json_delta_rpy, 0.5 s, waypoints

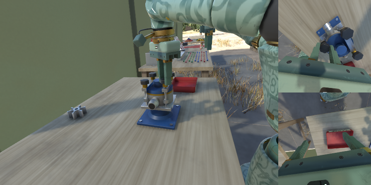R 399 -244 214, 0 0 -100, 0 100 0, 110. L 582 226 167, 0 -1 -100, 59 -81 0, 29. Base. Camera 517 686 309, 30 -88 -36, -95 -28 -11

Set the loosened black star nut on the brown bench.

{"right": {"position": {"x": 0.0, "y": 0.1, "z": 0.1}}, "left": {"position": {"x": -0.2, "y": 0.0, "z": -0.8}, "rotation": {"roll": 0.1, "pitch": 0.8, "yaw": 67.9}, "grip": 0.01}}
